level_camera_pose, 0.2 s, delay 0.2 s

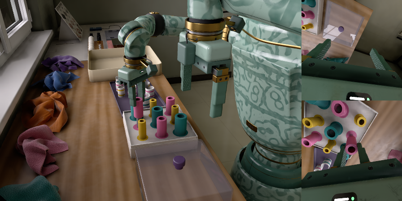R -54 402 759, 0 100 1, -64 0 -77, 30. L 93 243 469, 0 100 0, 34 0 -94, 110. Base. Camera 552, -1 47 88, 100 2 0
R487600440500600501436500423030 L523561367500600500534500406110 B500500500

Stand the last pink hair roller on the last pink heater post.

R487610440500600501436500423025
